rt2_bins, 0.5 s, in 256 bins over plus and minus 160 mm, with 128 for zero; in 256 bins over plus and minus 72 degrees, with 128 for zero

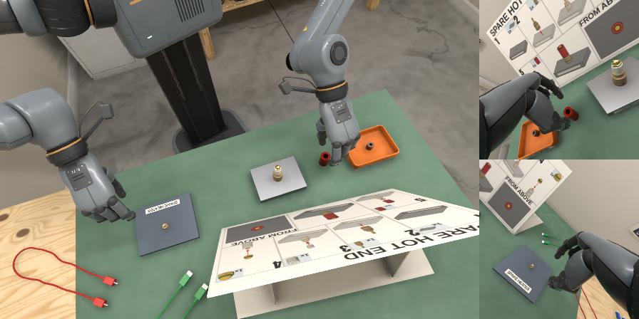R 482 -306 144, 5 -1 -100, 100 -8 5, 24, tips 17 18 123, 26 74 125, 6 44 75, -13 41 67. L 585 154 65, 5 -1 -100, -99 16 -5, 26, tips 17 -17 123, 26 -75 125, 6 -44 75, -13 -40 66. Base. Camera 782 -133 653, -45 14 -88, 50 86 -11

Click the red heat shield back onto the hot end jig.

0 128 128 128 128 128 128 191 128 128 128 128 128 128 128 128 128 128 128 128 126 129 99 128 128 128 213 128 122 128 128 134 128 128 128 128 128 128 128 128 128 128
